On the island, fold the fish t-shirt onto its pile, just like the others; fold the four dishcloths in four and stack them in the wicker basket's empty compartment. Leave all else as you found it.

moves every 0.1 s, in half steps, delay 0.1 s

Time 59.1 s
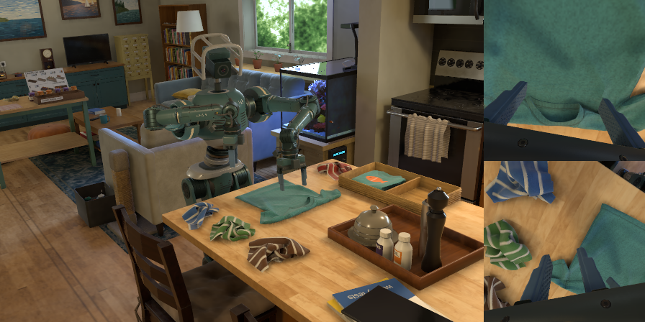C519 R482662695500600500527500596034e407612704 L545697714508598485587500549098e568628789

R478510511500528500500 L493536485500488500500
R478510511500528500500 L495534485500488500500
R478512512500528500500 L493534485500490500500
R480510510500526500500 L493532485500490500500
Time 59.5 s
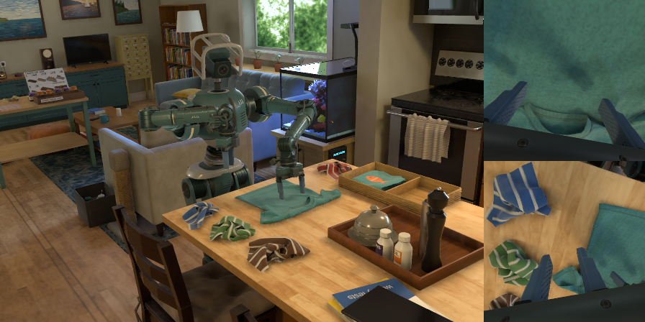C519 R477665698500600500547500588034e401613705 L544705711510599486583500556098e564632785

R487506507500514500500 L496520491
R496502503500504500500
R500500500
hold
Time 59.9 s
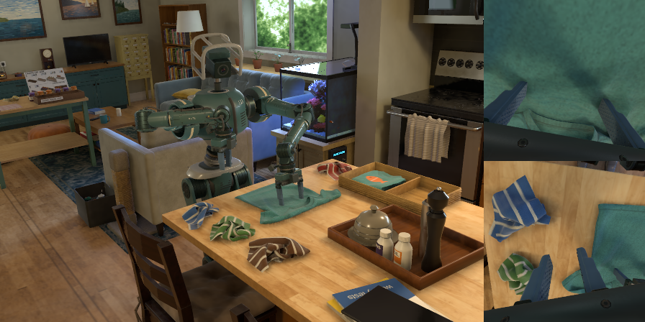C519 R474666699500600500556500583034e400614705 L543708709510598486581500559098e563634784

hold
hold
L510498488496500499500
L519498474493500495500
L522498469493500495500
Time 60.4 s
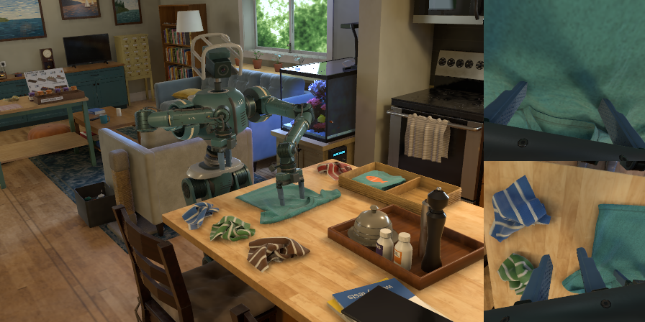C519 R474666699500600500555500583034e400614705 L545708706512598484581500559098e562635783

L520498469491500494500
L520500469491500494500
L522500469491500494500
L522498469491500494500
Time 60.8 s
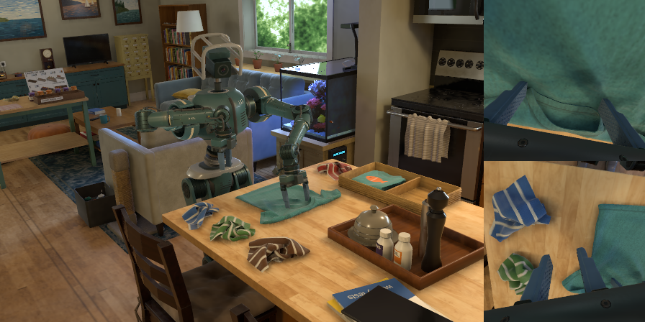C519 R474666699500600500555500583034e400614705 L550708700516596477581500559098e560636782

L522498469491500494500
L522498469490500492500e486500489
L524498467488500490500e486496491
Re500494502 L524498465486500491500e491502494
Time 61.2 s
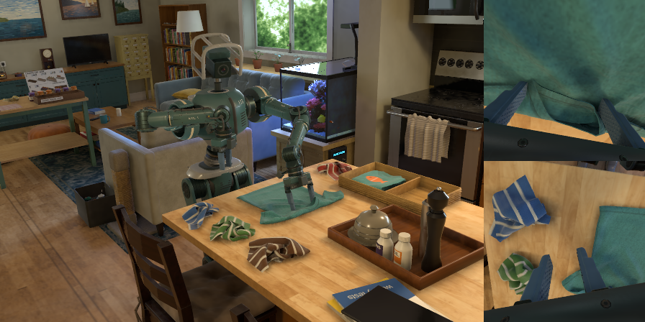C519 R474666699500600500555500583034e400614705 L555707693522593470581500559098e557636779

L524496467486500491500
L522496467486500491500
L520498469486500491500
L515500481
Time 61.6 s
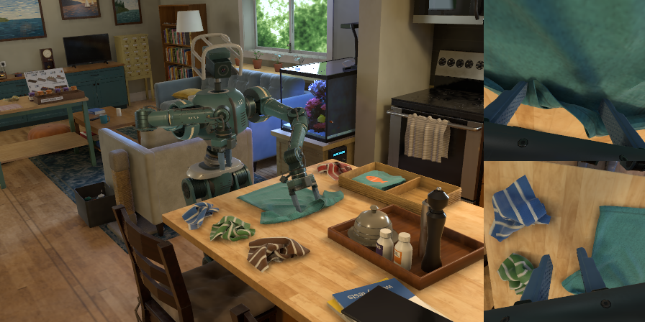C519 R474666699500600500555500583034e400613705 L560707685529587460581500559098e555638778

hold
L500498500
hold
hold
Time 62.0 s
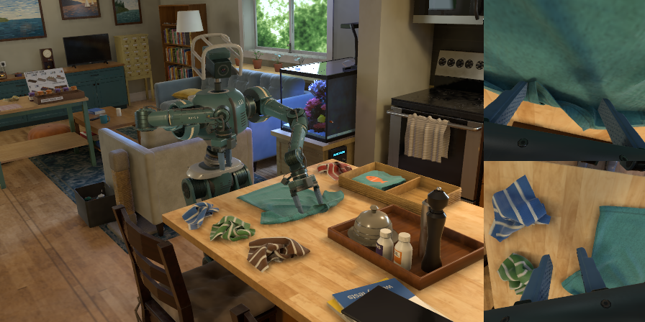C519 R474666699500600500555500583034e400613705 L561706685529587460581500559098e554638778

hold
L508502488495500497500
L516502478491500494500
L519502474488500492500
L519502474488500492500
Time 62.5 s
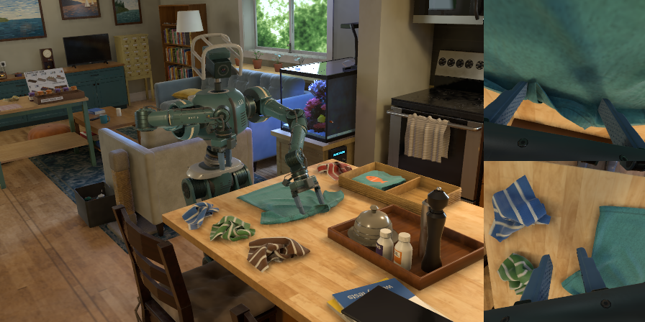C519 R474666699500600500555500583034e400613705 L563707681532584456581500559098e553640777

L519502474490500492500
L519502474488500492500
L519502474488500492500
L518498476490500492500
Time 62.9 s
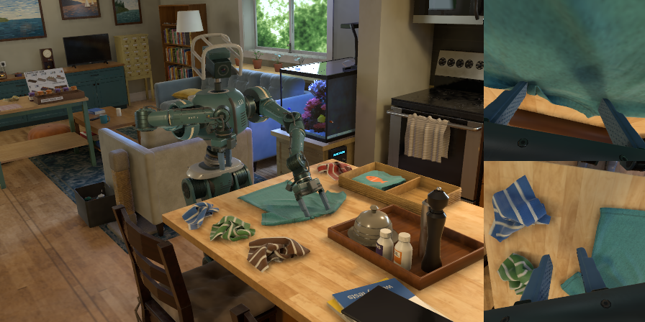C519 R474666699500600500555500583034e400613705 L568707676537577449581500559098e548644775

L513478485491500494500
L511454494491500494500e519464504
L510442500491500494500
L507442507
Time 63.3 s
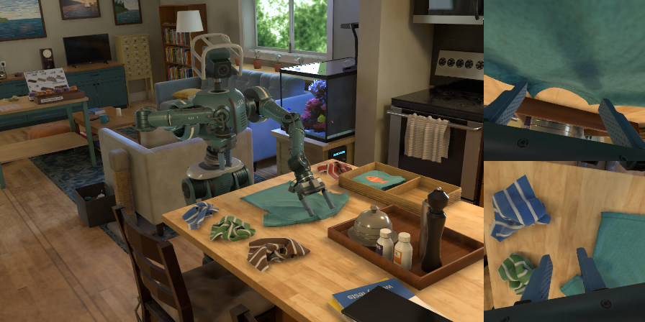C519 R474666699500600500555500583034e400613705 L570700673541571443581500559098e551638776

L496442531507506503500
L485440560518512509500
L482440575522514510500
L481442577525516511500e548438548
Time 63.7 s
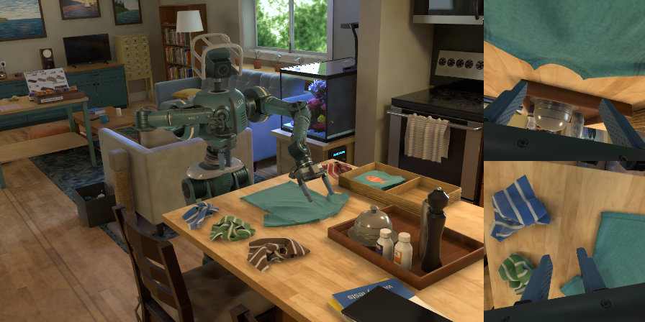C519 R474666699500600500555500583034e400613705 L569687682536577447584499554098e563626784

L481442577527516513500
R500500500 L481444577527516511500
L481444577527514511500
L482442577527514513500
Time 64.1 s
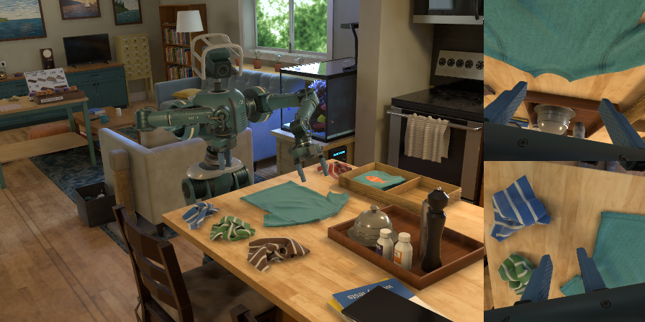C519 R474666699500600500555500583034e400613705 L564675699523588459590497544098e571615794

L482442577527516513500
L481442579527516511500e516466538
L481442581527514511500e513468536
L482444575525514511500e510472531
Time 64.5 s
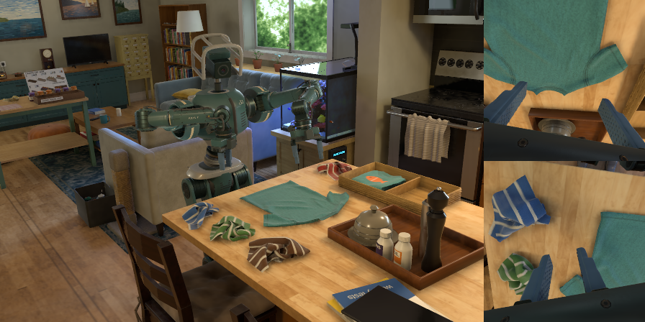C519 R474666699500600500555500583034e400613705 L560662716511596474594498533098e575608803

L488466545516510509500
hold
hold
hold
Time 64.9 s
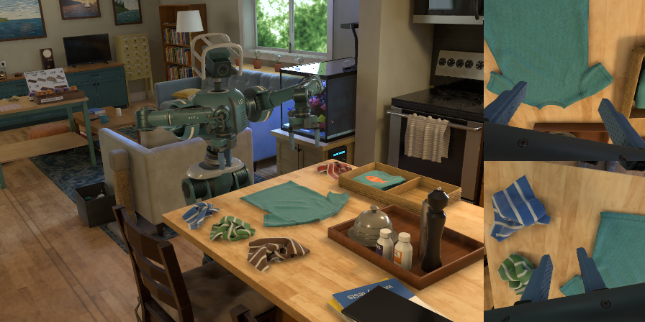C519 R474666699500600500555500583034e400613705 L558656724505598483596500528098e576606805

R529508525500504498496 L515516501500494500492
R558516548497508496500 L531530500498490498500
R570520556497508496500 L539538501498488498492
R568520558497508496500e566486493 L537538501498488498500
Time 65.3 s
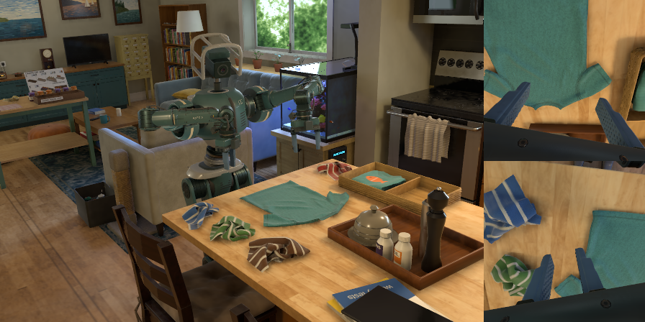C519 R482668706501600499559500581030e409612704 L562660724506598482595500532086e577609806

R566520556497508496500e573484498 L535536499498490498492
R566518556497508496500 L535536499498490498500
R566518556497510496500 L536534499496488499492
R568520556497510494500 L536534499496488499500
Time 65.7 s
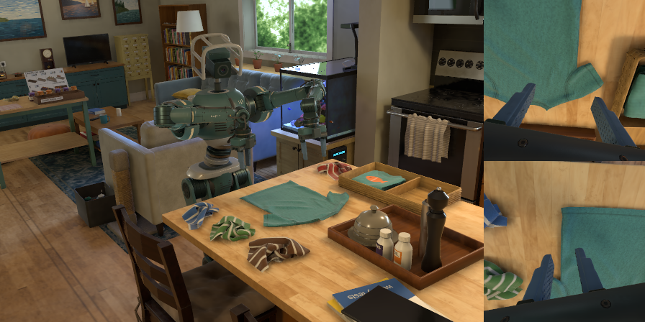C519 R497672718503600496564501577030e425609703 L570668724509598481592499540073e580613808

R568520556497508494500 L535536499498488498492e507514507
R566518556497508496500 L535536501498488498500e505508503
R566518556497508496500 L536536499498490498492e505512505
R566518556497508494500 L536536499498490498500
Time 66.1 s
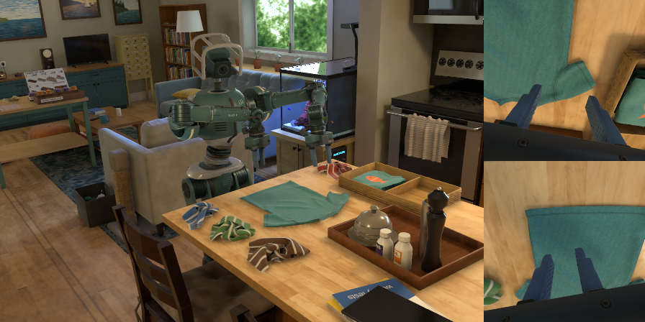C519 R512677731505600493569501572030e443609707 L578676724512597480587500549057e581616809

R566520556497508494500e577500530 L535536499498488498492
R566520556499508496500e578502536 L535536499498488498500
R566518556499508496500 L535536501498490498492
R563520553497508496500 L535534499496490501500
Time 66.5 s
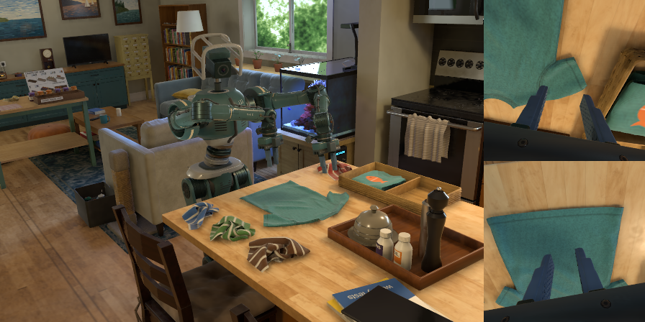C519 R527681743508599491573500568030e461610714 L586684724514597480583499556041e582620809

R547526542497506496500 L526532499498494500500
R528532529500504498500 L518528497
R521536522500504500500 L511528494
R518536521500504500500 L511526494
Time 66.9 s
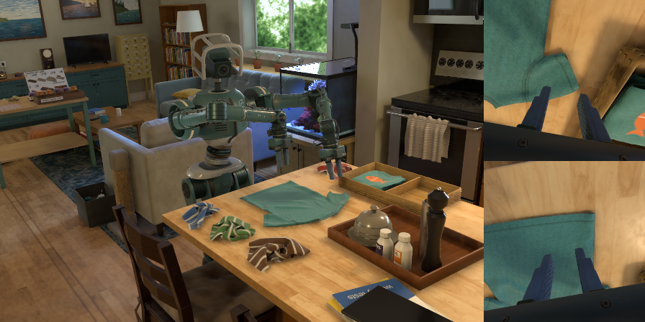C519 R537687752509599489576500565030e471614720 L591691724515597479581500559038e582625808

R519536523500504498500 L511526496
R519536523500504498500e526518519 L513526495
R521536522502506500500e527514523 L511528496
R521536522e527518523 L513528495
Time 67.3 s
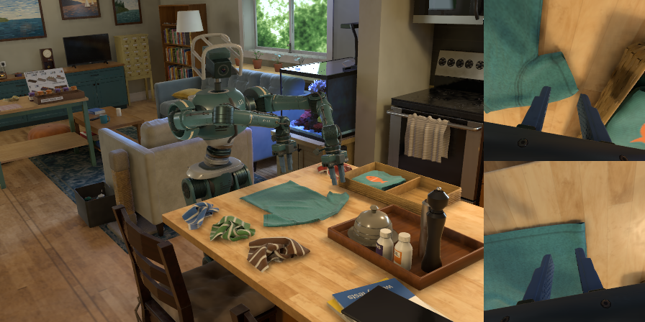C519 R541695757509599489579500562030e477618725 L594697723515597479581500559038e582628807

R519536525500504500500e525524522 L514528497
R516532521500504500500 L512524498
R511520512 L507514496
R505506503
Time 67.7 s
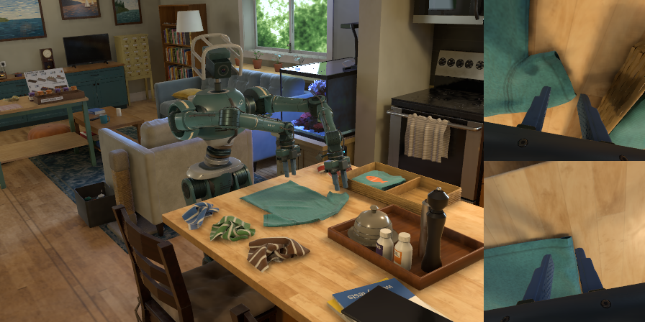C519 R545703762508599489580500559030e481623729 L597703722515597479581500559038e581631805

hold
hold
R500506498496502503500 L507506496498500502500
R499514496495502505500 L515514493497500505500
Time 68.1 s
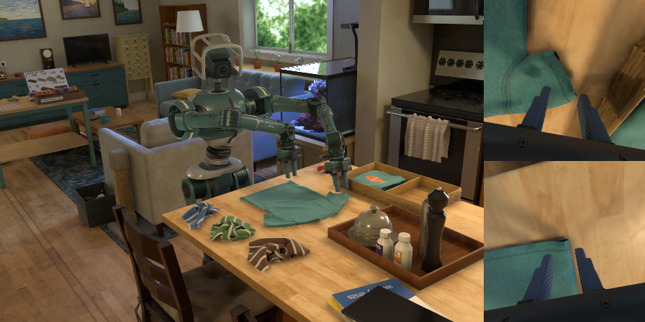C519 R545703761508599489580500559030e482623729 L597703722515597479581500559038e581632805

R497518496495502507500 L515518491495500505500
R497516494495502507500 L514518489497502505500
R499516496497500505500 L509516492
R500518498 L502516498498500502500
